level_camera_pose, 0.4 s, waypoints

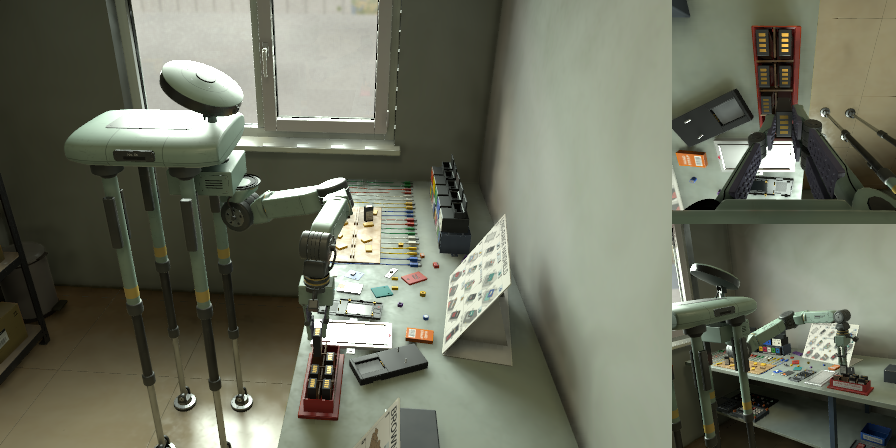R -47 875 1117, 0 100 0, -100 0 8, 19. Base. Camera 1809, 0 46 89, 100 0 0
R488719529500600500400500508019 B500500500

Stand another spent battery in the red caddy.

R488724529500600500400500508015
